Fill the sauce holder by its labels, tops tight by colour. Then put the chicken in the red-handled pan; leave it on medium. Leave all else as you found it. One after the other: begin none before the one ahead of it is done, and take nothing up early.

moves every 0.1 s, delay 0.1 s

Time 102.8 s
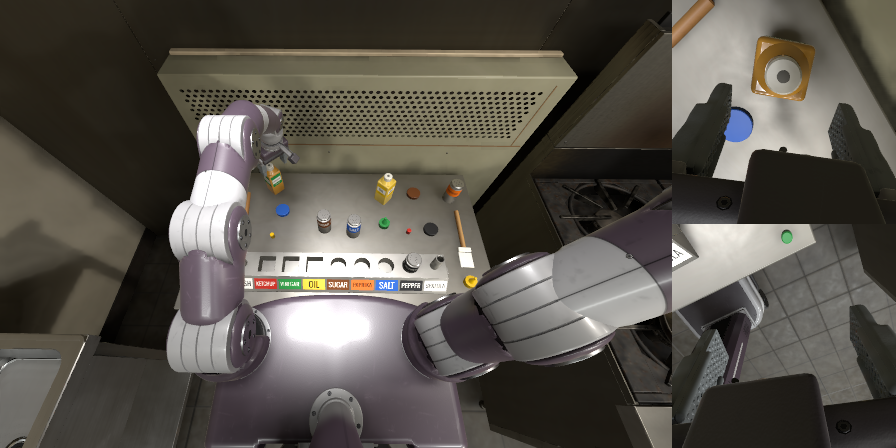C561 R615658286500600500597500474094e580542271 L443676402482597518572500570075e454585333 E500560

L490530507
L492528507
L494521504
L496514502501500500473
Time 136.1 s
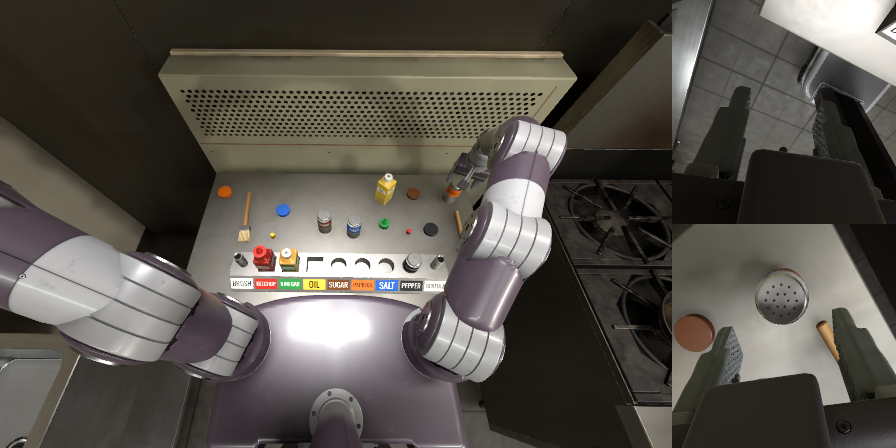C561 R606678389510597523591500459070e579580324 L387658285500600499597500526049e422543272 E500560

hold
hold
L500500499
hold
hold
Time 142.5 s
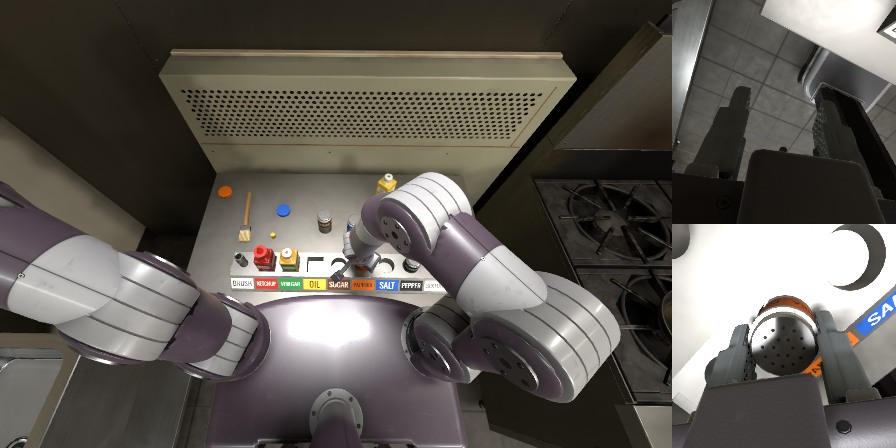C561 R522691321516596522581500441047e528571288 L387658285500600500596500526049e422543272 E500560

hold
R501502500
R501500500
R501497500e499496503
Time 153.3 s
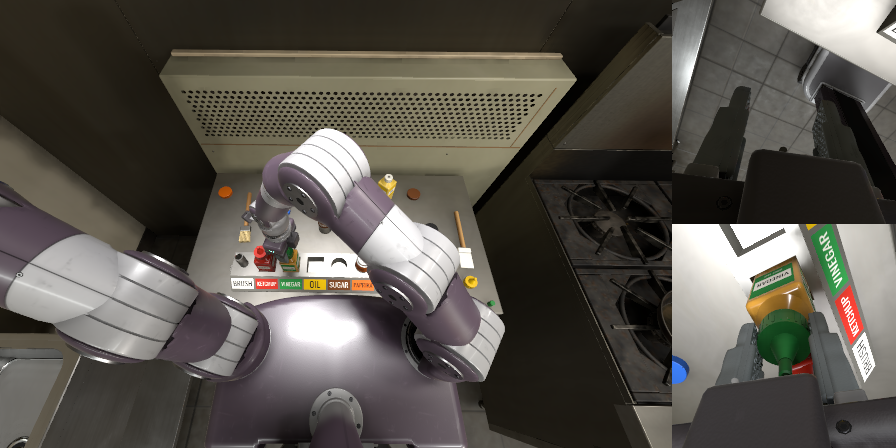C561 R465677321500600500468500405037e498562297 L387659285500600500596500526049e422543272 E500560

hold
hold
R502502499500500500511
R502501499500498500500
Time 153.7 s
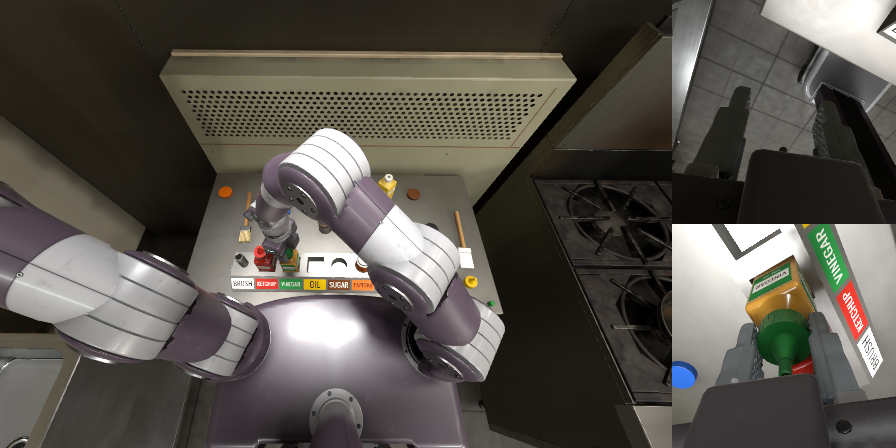C561 R465677320501600499468500405048e498562297 L387659285500600500596500526049e422543272 E500560

R502501499500485500500
R501499500500469500500
R501499500500456500500
R501499499500449501500
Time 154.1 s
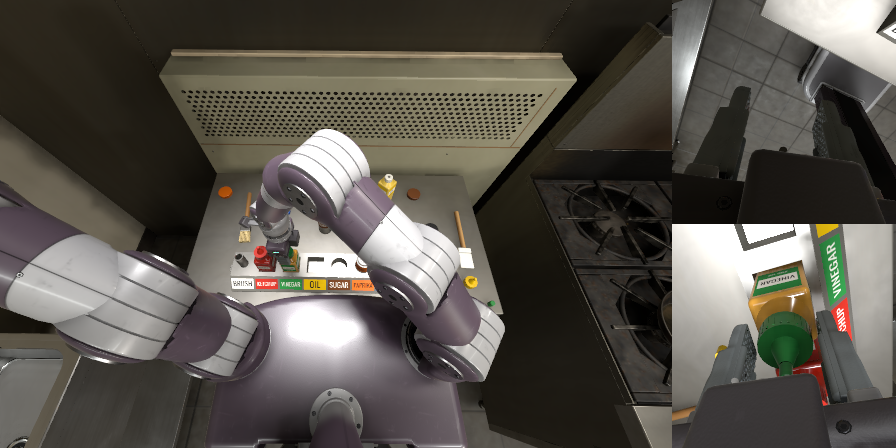C561 R466677320501600500519500402048e498563297 L387659285500600500596500526049e422543272 E500560

R500499499500445501500
R501499500500444500500
R501499500500444500500
R501500499500444500500
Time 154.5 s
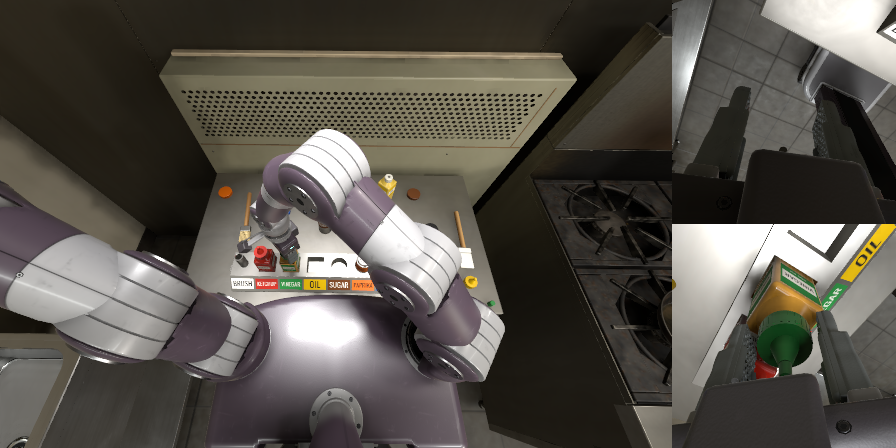C561 R465677321500600500581500441048e498563297 L387659285500600500596500526049e422543272 E500560

R501500499500444500500
R501499499500445500500
R501499499500445500500
R501499499500444500500
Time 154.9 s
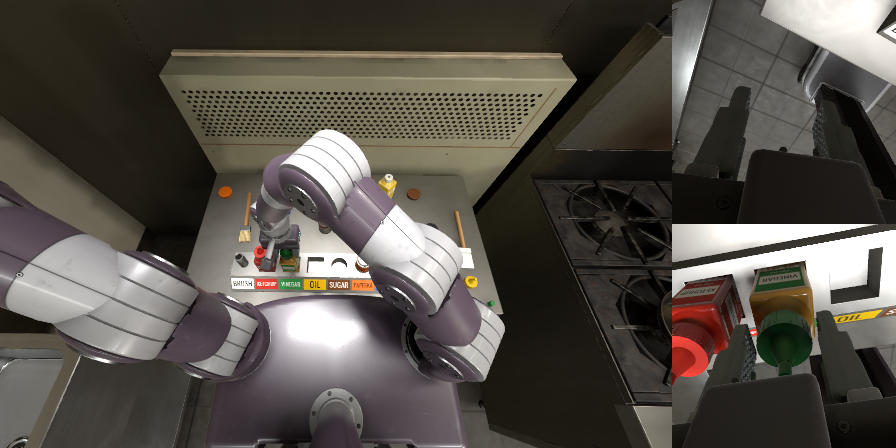C561 R465677320500600500598500522048e498563297 L387659285500600500596500526049e422543272 E500560

R501499499500444500500
R501499500500444500500
R501500500500444500500
R501500499500445501500
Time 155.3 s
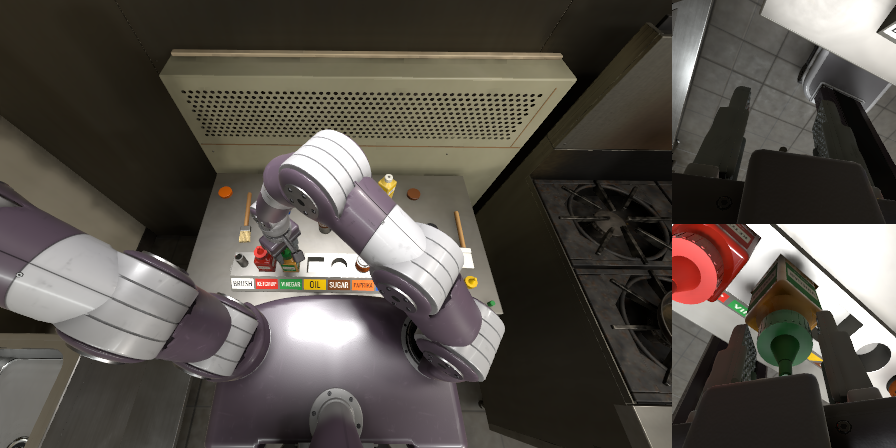C561 R465677320500600500547500588048e499563297 L387659285500600500596500526049e422543272 E500560

R501499499500445501500
R501499499501444500500
R501499500501444500500
R501499500500444500500
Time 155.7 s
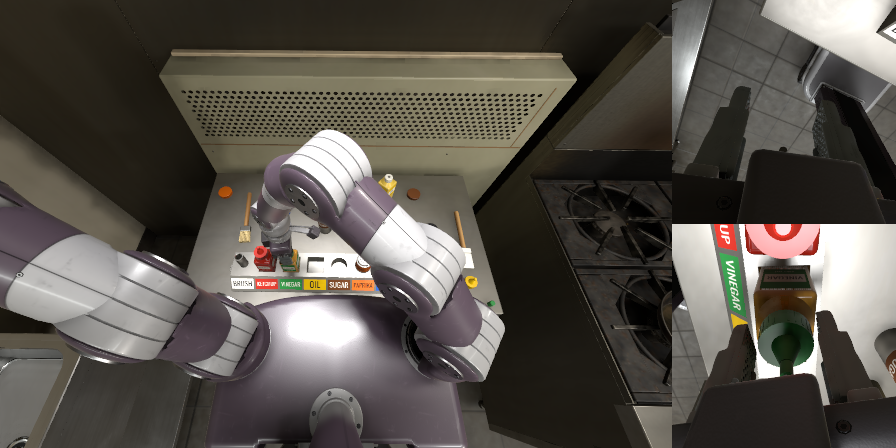C561 R465677320499600500464500593048e499563297 L387659285500600500596500526049e422543272 E500560

R502500499500444500500
R502500499500444500500
R501499499500444500500
R501499500501444500500
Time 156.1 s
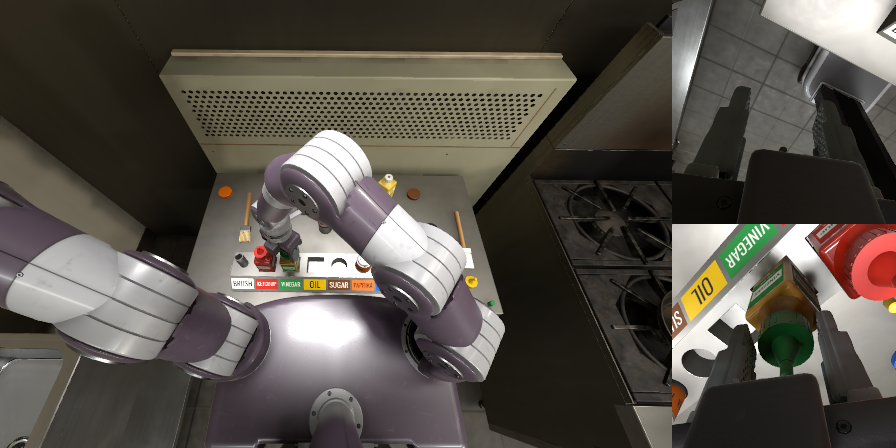C561 R465677320500600499406500534048e499563297 L387659285500600500596500526049e422543272 E500560

R501499500501445500500
R501499499500446500500
R501499499500452500500
R501499500500462501500
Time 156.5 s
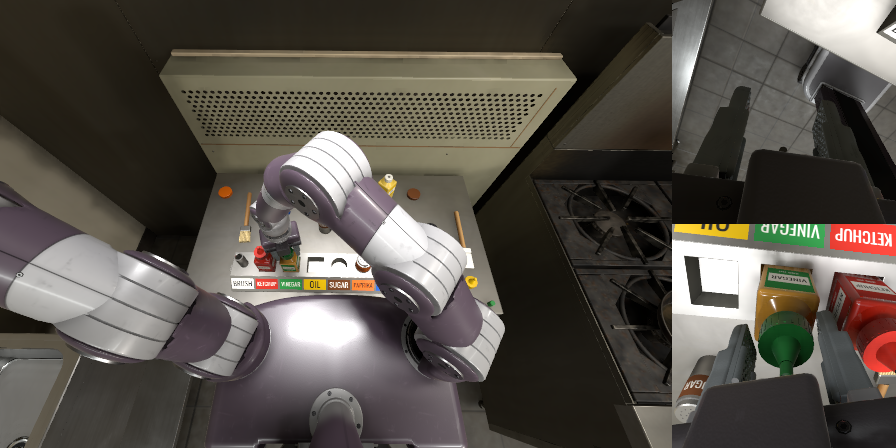C561 R465677320501600500413500450048e499563297 L387659285500600500596500526049e422543272 E500560

R501500500500479501500
hold
R501499499
hold
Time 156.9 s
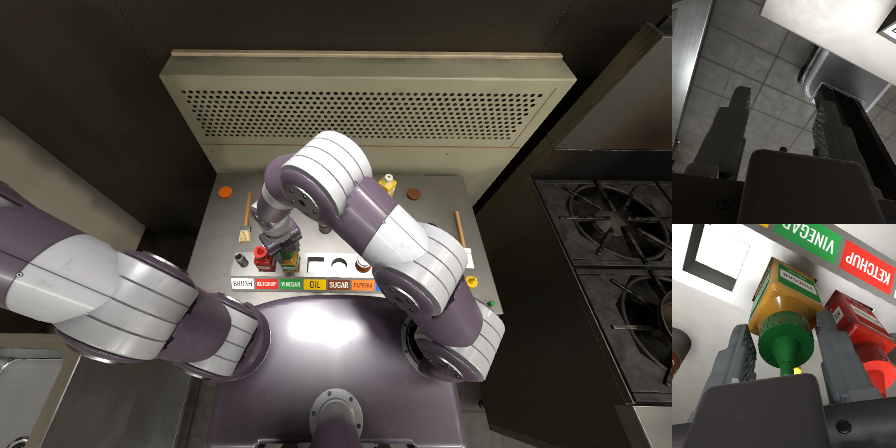C561 R465677320500600500420500440048e499563297 L387659285500600500596500526049e422543272 E500560

R501499499500500500500
hold
R501500500500500500460
R501500500500500500460
R501500499500508500463
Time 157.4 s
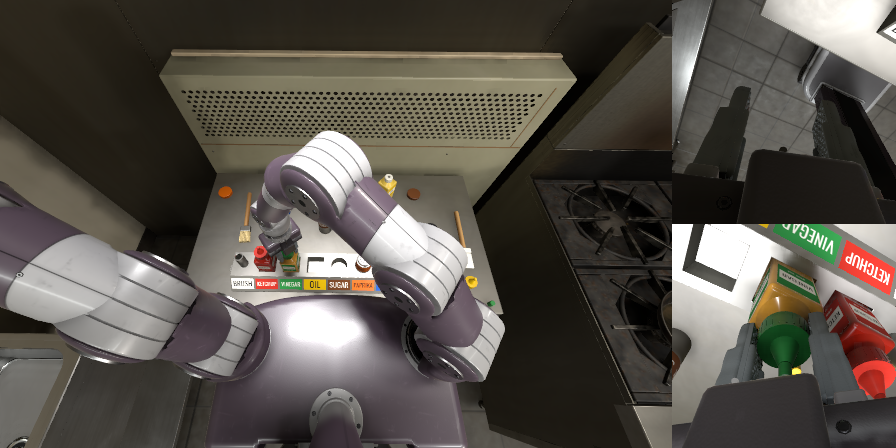C561 R465677320500600499420500440037e499563297 L387659285500600500596500526049e422543272 E500560

R501500499500523500500
R501500499500538500500
R501500499500549500500
R501501499500554500500
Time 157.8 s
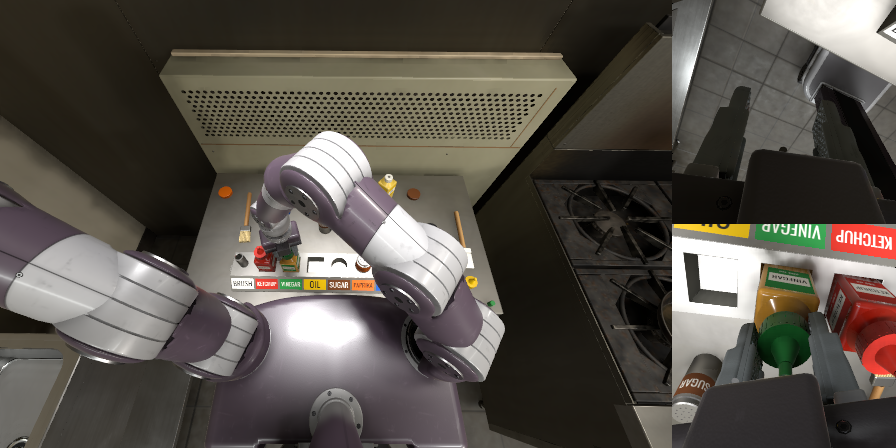C561 R465677320500600500401500489037e499563297 L387659285500600500596500526049e422543272 E500560

R501501499500555500500
R501501499500556500500
R501501499500556500500
R501501499500555500500e497499502 Le500500500
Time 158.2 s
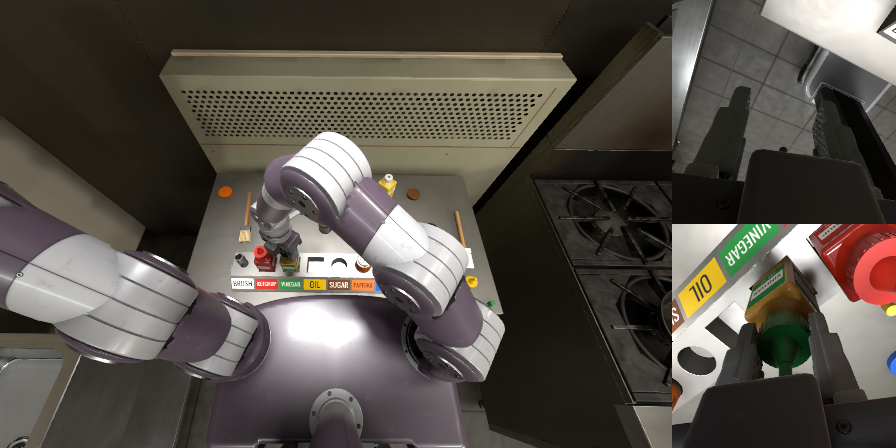C561 R465677320500600500426500568037e499563297 L387659285500600500596500526049e422543272 E500560

R501501499500556501500
R501501499500556500500
R501501499500556500500
R501501499500556501500
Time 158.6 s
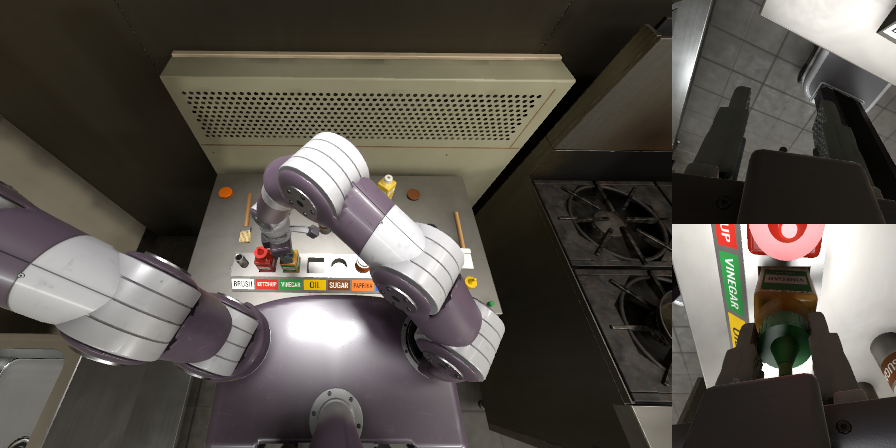C561 R465678320500600500513500599037e498564297 L387660285500600500596500526049e422544272 E500560

R501501499500556500500
R501501499500555500500
R501501499500556501500
R501501499500556500500
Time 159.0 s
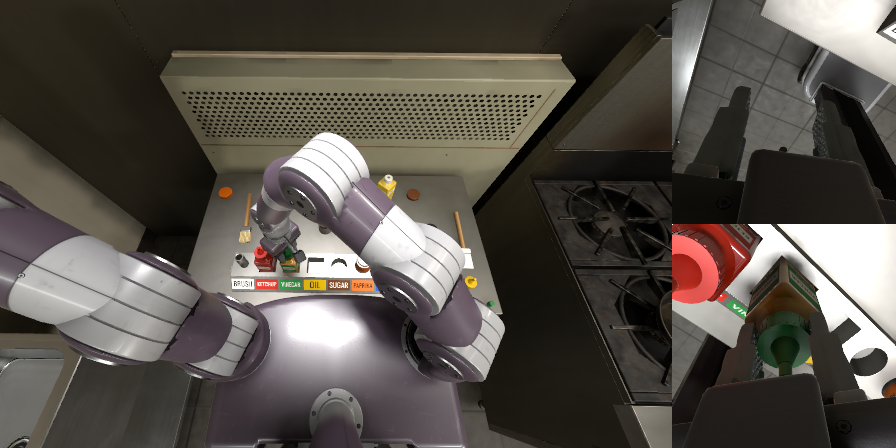C561 R465678321500600501584500555037e498564297 L387659285500600500596500526049e422544272 E500560

R501501499499556500500
R501501499500556501500
R501501499500556500500
R501501499500555500500
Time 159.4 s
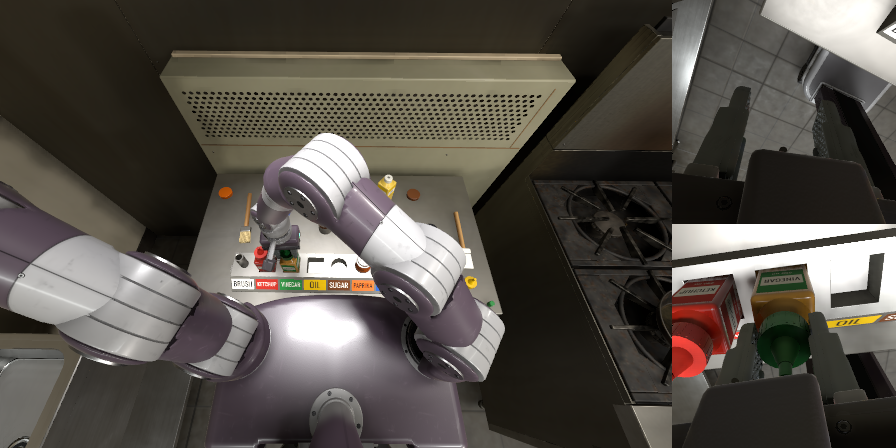C561 R465679321501600500596499473037e498564297 L387659285500600500596500526049e422544272 E500560

R501501499500555501500
R501501499500556501500
R501501499500556500500
R501501499500556500500
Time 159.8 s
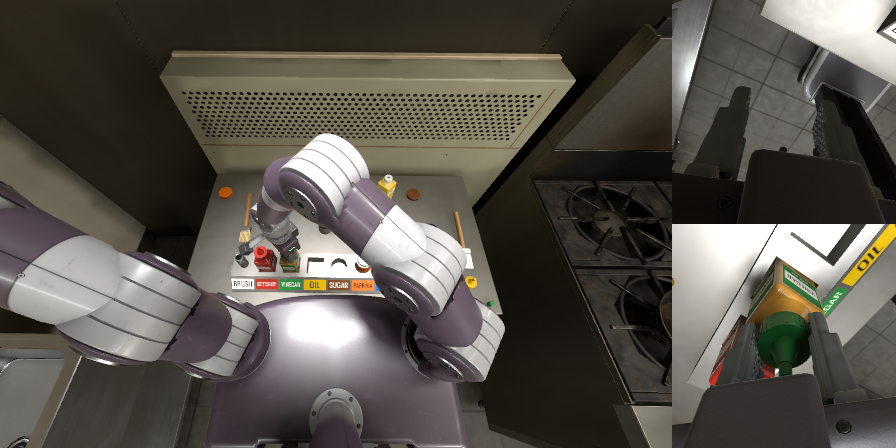C561 R465679321501600500543500410037e498564297 L387659285500600500596500526049e422544272 E500560

R501501499500556500500
R501501499500551500500
R501501499500543501500
R501501499500530501500
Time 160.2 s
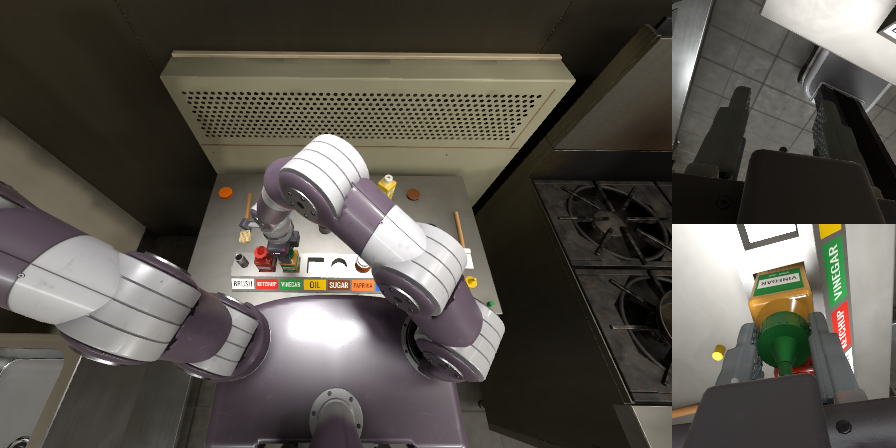C561 R465679321500600500473500404037e498564297 L387659285500600500596500526049e422544272 E500560

R501501499500514500500
hold
hold
R501500499500499500511
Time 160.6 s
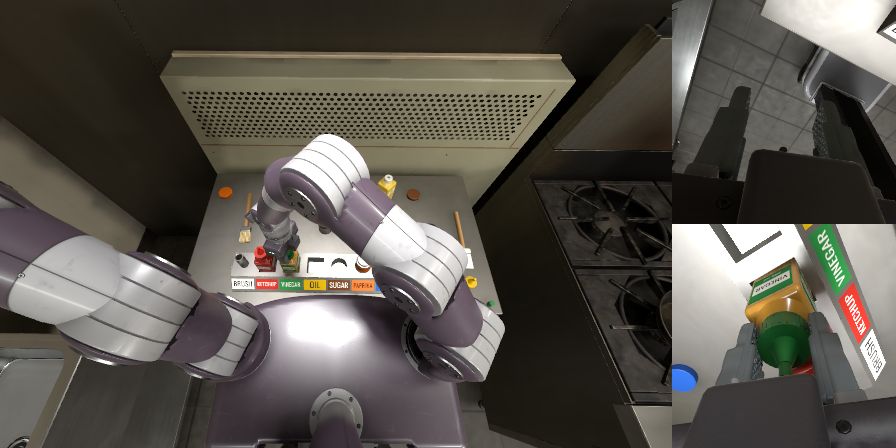C561 R465679321501600500467500406037e498564297 L387659285500600500596500526049e422544272 E500560

R501499499500497500500
R501499500500485500500
R501499500500472500500
R501499499500460500500
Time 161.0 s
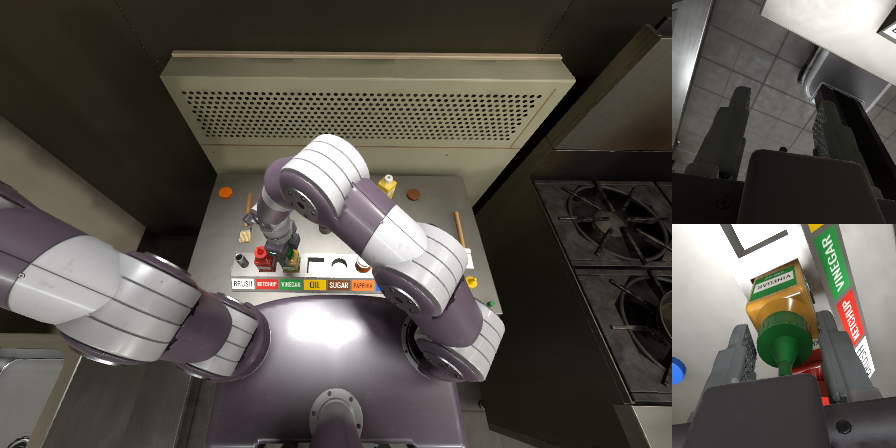C561 R466679320501600500496500400048e498565297 L387659285500600500596500526049e422543272 E500560

R500499499500452500500
R500499500500450500500
R501500500500450500500
R501499499500449500500
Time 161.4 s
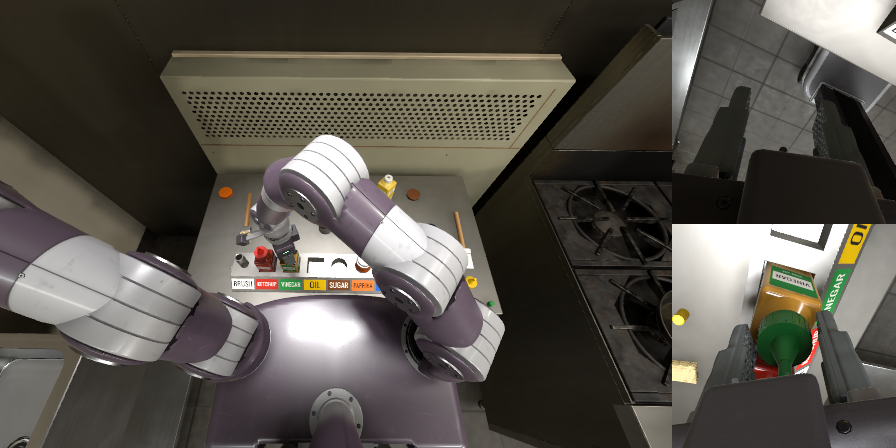C561 R465679321501600500559500419048e498565297 L387659285500600500596500526049e422544272 E500560

R501499499500450500500
R501499499500457500500
R501500500500466500460
R501500500500480500460
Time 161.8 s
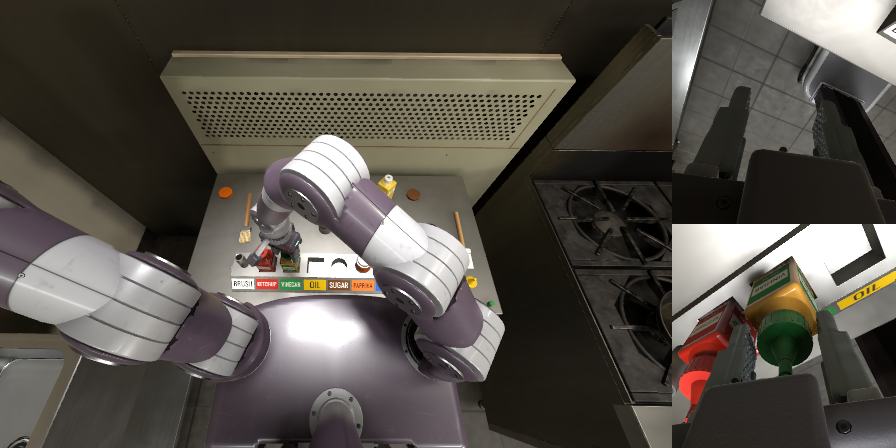C561 R465679321500600501596500472037e498565297 L387659285500600500596500526049e422544272 E500560

R501501499500496500463
R502501499499514500500
R502501499499528500500
R502501499500540500500
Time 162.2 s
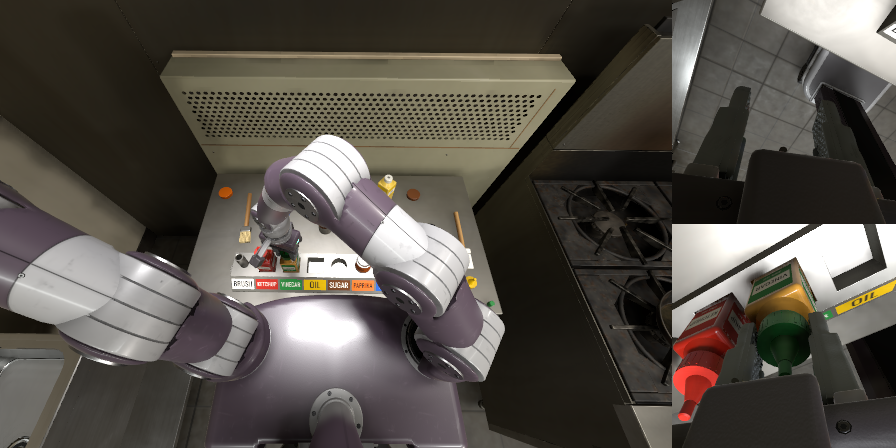C561 R465679321500600500591500458037e498565297 L387659285500600500596500526049e422544272 E500560

R502501499500549500500
R502501499500552500500
R502501499500552500500
R502501499499552500500
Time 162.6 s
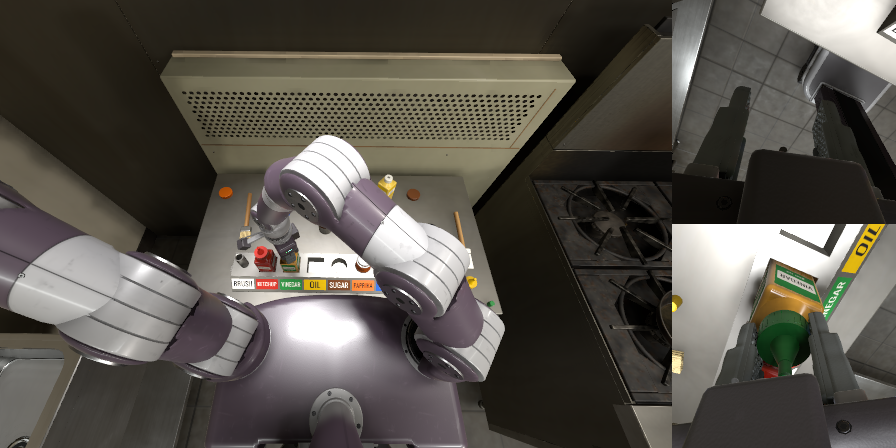C561 R465679321501600500528500404037e498565297 L387659285500600500596500526049e422544272 E500560

R502501499500551500500
R502501499500544500500
R502501499500536501500
R501501499500522501500
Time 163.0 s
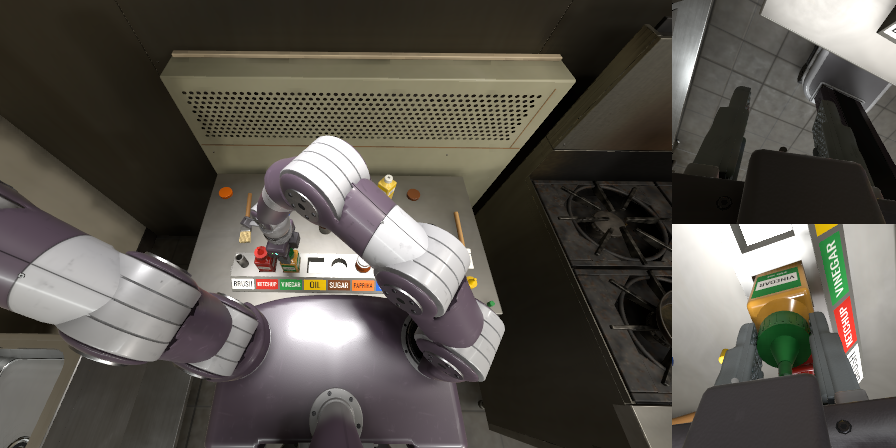C561 R466679320500600500476500403037e499565297 L387659285500600500596500526049e422544272 E500560

R501500499500510500500
hold
hold
R501501499500503500512
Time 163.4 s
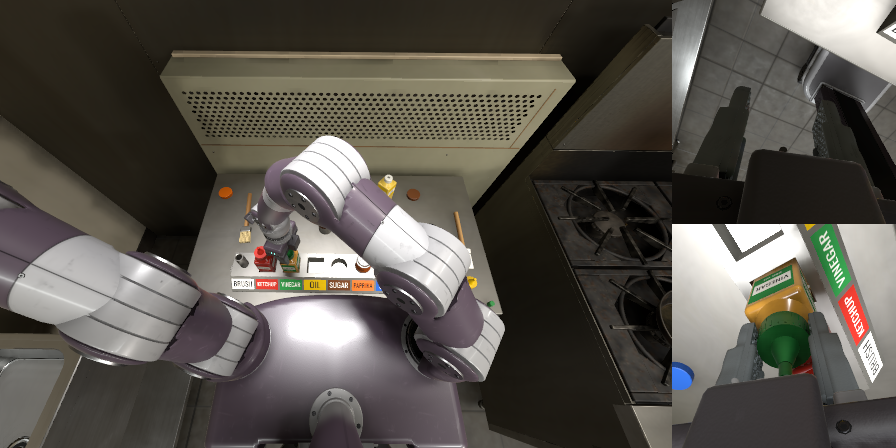C561 R465679320500600500469500405037e498565297 L387659285500600500596500526049e422544272 E500560

hold
hold
R501497500
R501490500
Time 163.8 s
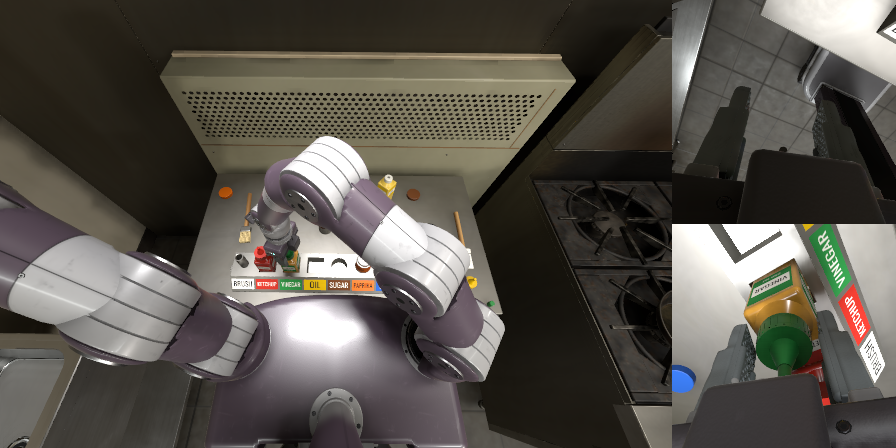C561 R466679320501600500467500406049e499565297 L387659285500600500596500526049e422544272 E500560

R502481500500500500500
R503468501500497501500
R507457504500493501526
R517455514501489501500
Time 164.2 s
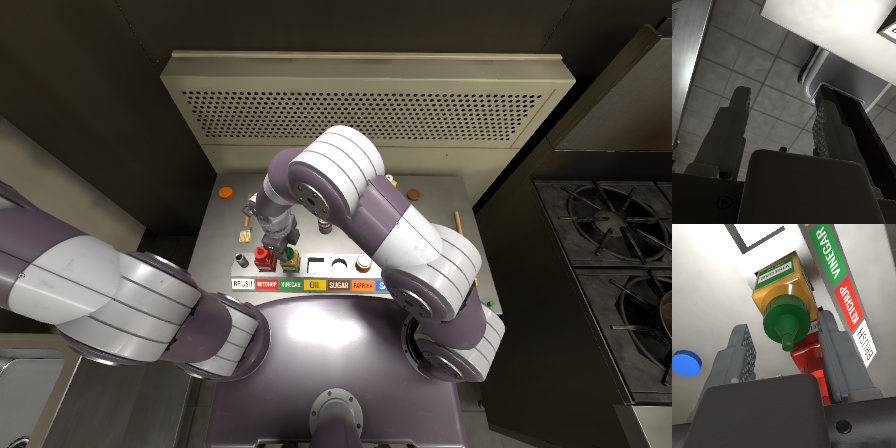C561 R468664322499600500474500403063e505556294 L387659285500600500596500526049e422544272 E500560

R528460523501486500500
R537473531501484500500
R543487537501483500500
R545498540502482500500
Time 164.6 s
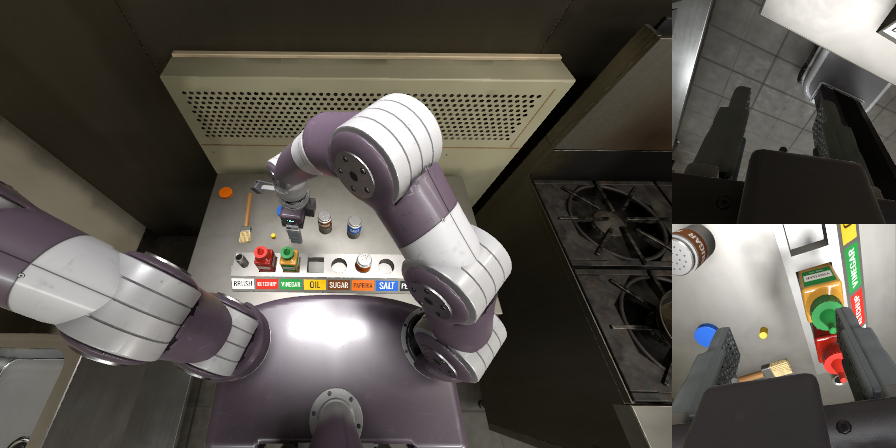C561 R483654337497600501498501400075e517549296 L387659285500600500596500526049e422544272 E500560

R545506539502480499500
R545511538503479498500
R545513538503479499500
R546515538503479499500
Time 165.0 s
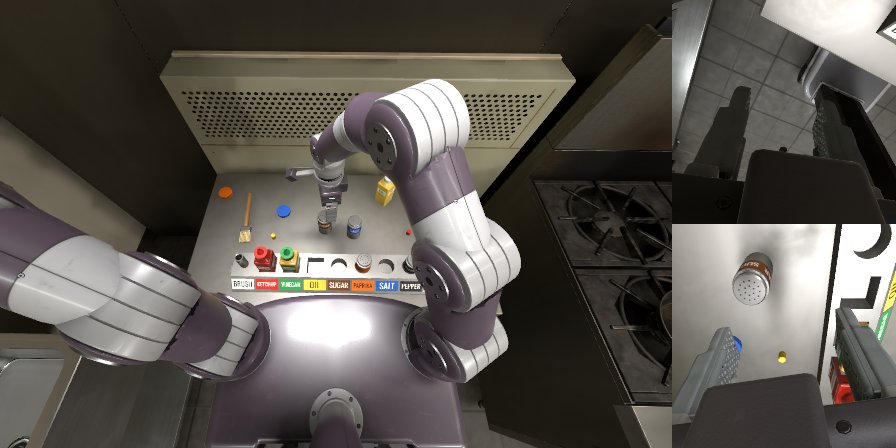C561 R502659354497600504529504404075e525552306 L387659285500600500596500526049e422544272 E500560

R546516538503480498500
R545517538503480497500
R545517538503481496500
R546517537503482493500
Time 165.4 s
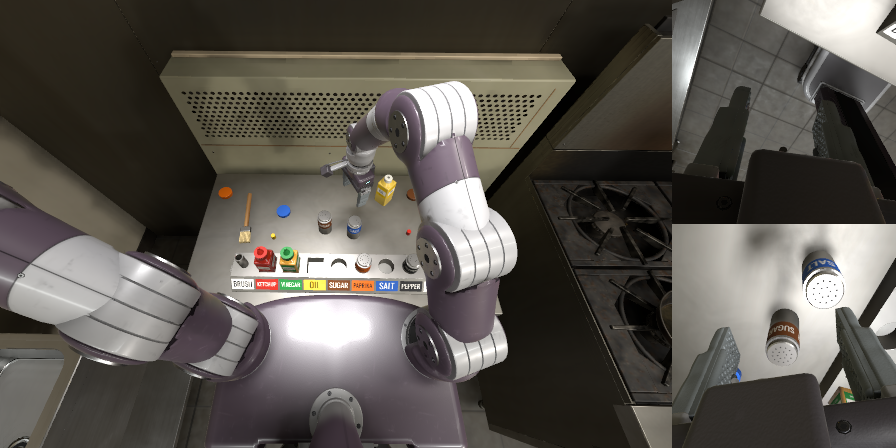C561 R518665369499600506553506415075e533560317 L387659285500600500596500526049e422544272 E500560

R546516537503484492500
R545513537503486492500
R542510534502488493500
R532506525501492495500
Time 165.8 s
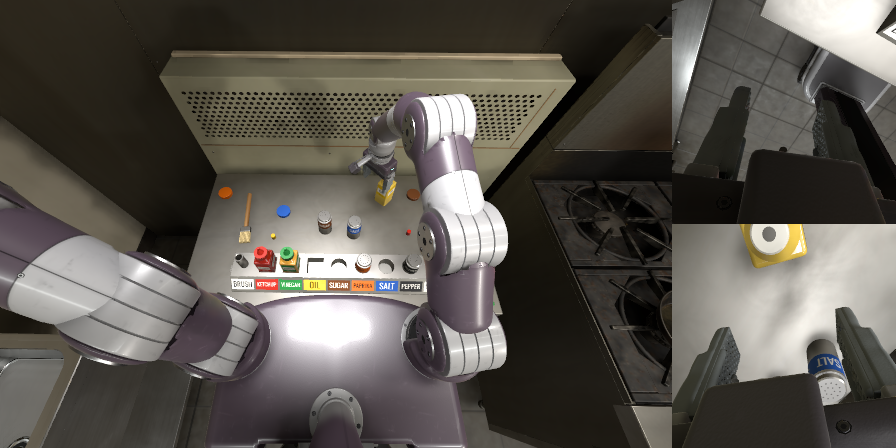C561 R539672386508599509571501430075e541570326 L387659285500600500596500526049e422544272 E500560

R521502515501496497500
R510500506
R503500501
hold
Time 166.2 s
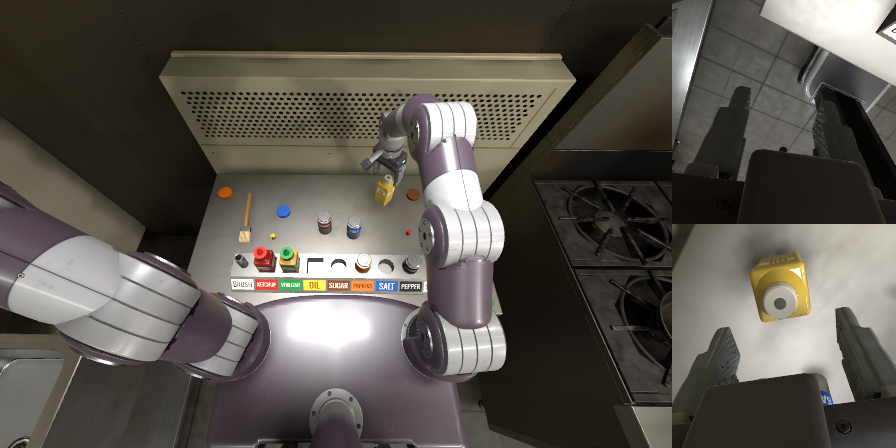C561 R542672389510599510573500431075e543573329 L387659285500600500596500526049e422544272 E500560

hold
R502507501500499500500
R503516502
R505524503
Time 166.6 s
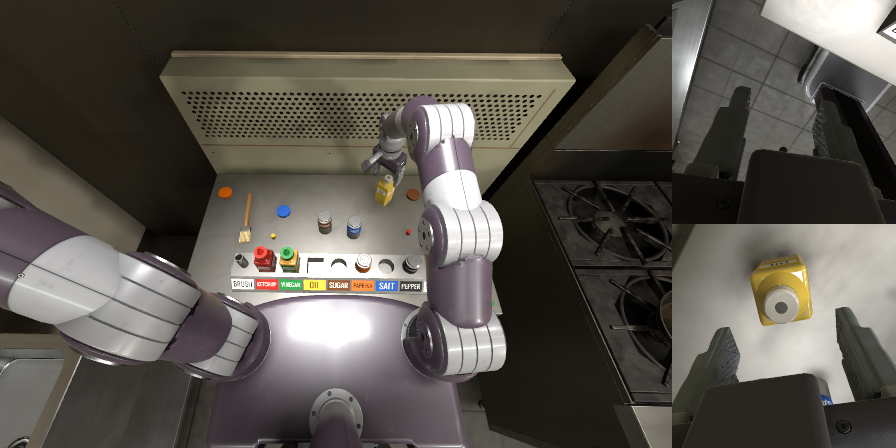C561 R543677390510599510573499432075e543576330 L387659285500600500596500526049e422544272 E500560

R506530504
R506531505
R505528504
R504521503501499501500
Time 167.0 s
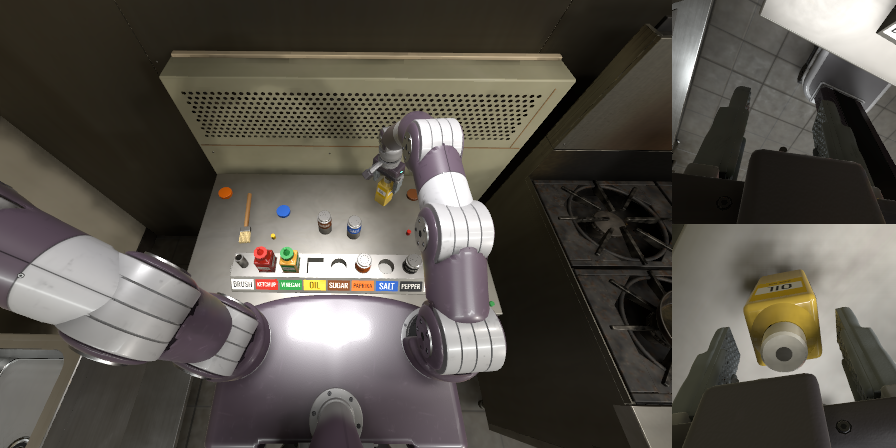C561 R545690393510599509573499432075e544587334 L387659285500600500596500526049e422544272 E500560

R503513502501499501474
R502506500
hold
hold
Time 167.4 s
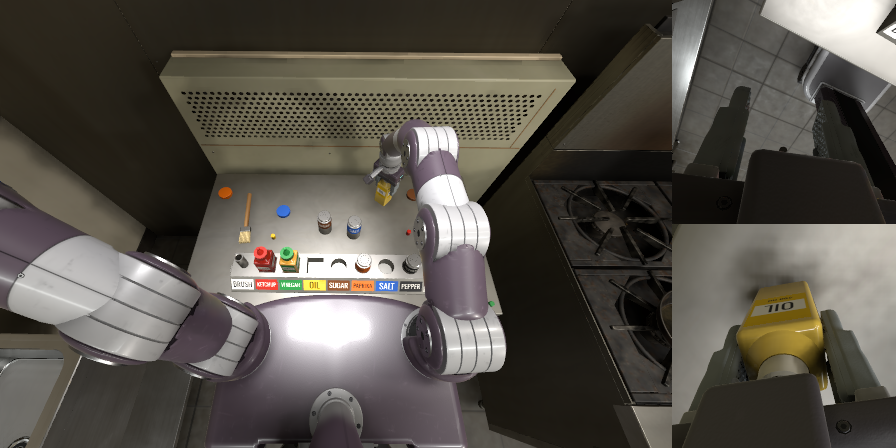C561 R545693393509599510574500433053e545590335 L387659285500600500596500526049e422544272 E500560

R500498498
R500491498
R498482496500497500500
R489470487499489501500
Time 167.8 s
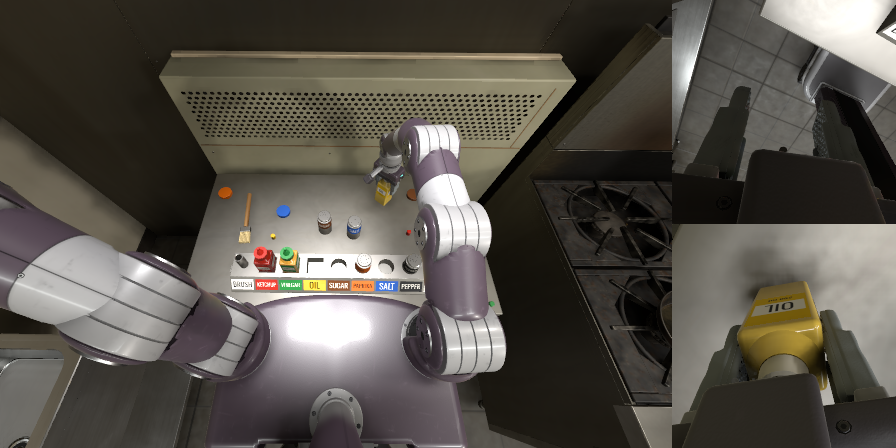C561 R545690392509599510575500434053e544587334 L387659285500600499596500526049e422544271 E500560

R481460477499480501500
R474456469499472502500
R470459464498467503500
R468466461498462502500
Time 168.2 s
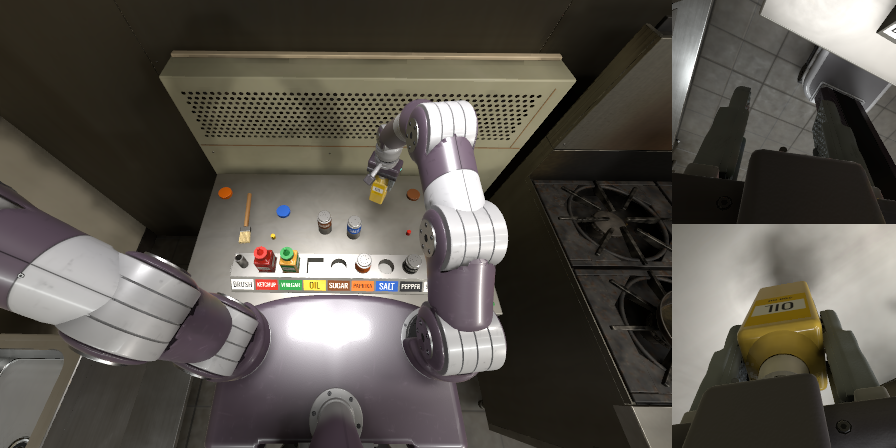C561 R534672380502599511595502468053e541567324 L387659285500600500596500526049e422544272 E500560

R466473459498459500500
R465480458499458498500
R464487457500457497500
R464493457500456497500e481482479 Le501500500
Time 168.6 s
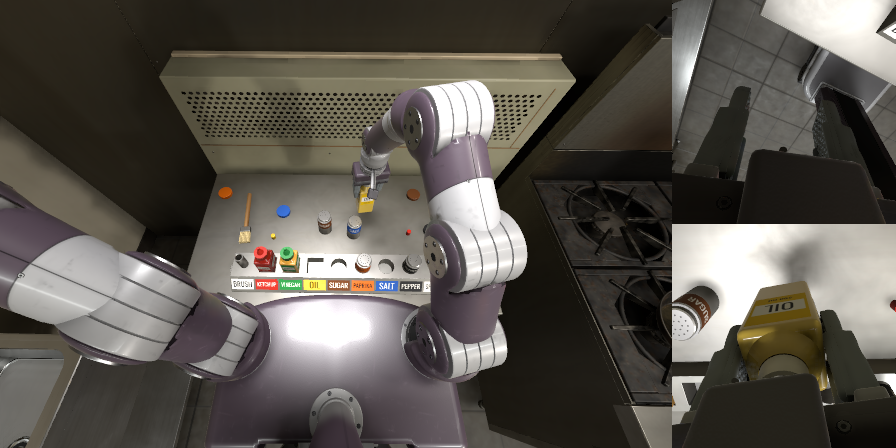C561 R517664360497599510592499539053e534555312 L387660285500600499596500526049e422544272 E500560

R464498456500456498500e481487481
R464504455501457498500e480493482
R463509454501457499500e478498484
R462513455499459501500e478502488
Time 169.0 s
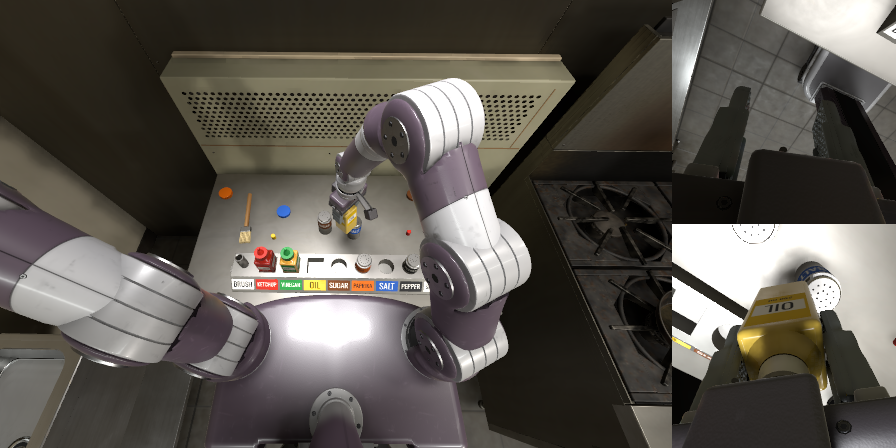C561 R503666343495599509556495583053e525551304 L387660285500600499596500526049e422544272 E500560

R463517455498462503500e478507491
R466520457498467504500e477510493
R470521462498473504500
R478517471498481503500
